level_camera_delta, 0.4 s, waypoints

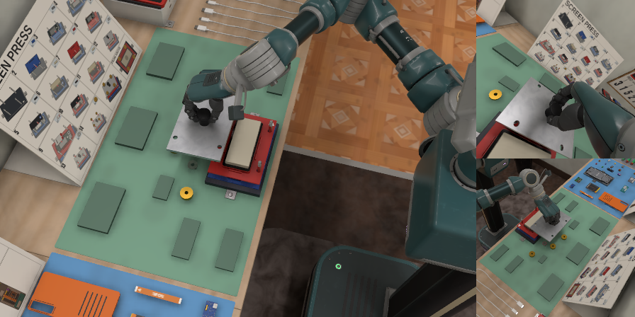R -52 923 629, -2 100 1, -97 -2 25, 17, tips 15 32 126, 24 65 126, 6 63 125, -10 41 58, -21 40 53. Base. Camera 1051, 2 87 49, 100 -2 0

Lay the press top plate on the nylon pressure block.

R575496481500500499485t501513497i498492497m500495498r500500500l500500500 B500500500
